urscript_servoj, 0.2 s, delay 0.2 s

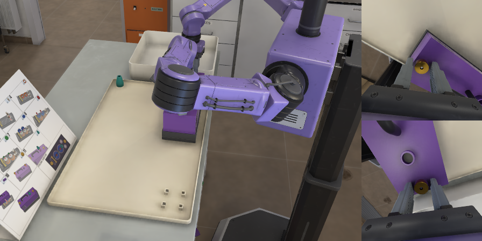R joints 112 36 67 111 77 90 -51, 446 -100 999, 0 0 -100, 100 8 0, 37. L joints 117 48 64 128 75 89 87, 382 136 999, 0 0 -100, 62 -78 0, 37. Torso joints 785. Base. Camera -8 1078 1742, 30 -73 -62, -92 -40 2
servoj([1.9563, 0.6334, 1.1779, 1.9424, 1.3422, 1.5740, -0.8930]) # right
rq_move(156) # right
servoj([2.0471, 0.8303, 1.1178, 2.2301, 1.3135, 1.5582, 1.5143]) # left
rq_move(156) # left
set_torso([0.785])
set_base([0.000, 0.000, 0.0000])

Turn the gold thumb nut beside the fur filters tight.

servoj([1.9550, 0.6335, 1.1786, 1.9426, 1.3422, 1.5754, -0.8767]) # right
rq_move(255) # right
servoj([2.0475, 0.8298, 1.1165, 2.2288, 1.3145, 1.5569, 1.4978]) # left
rq_move(255) # left
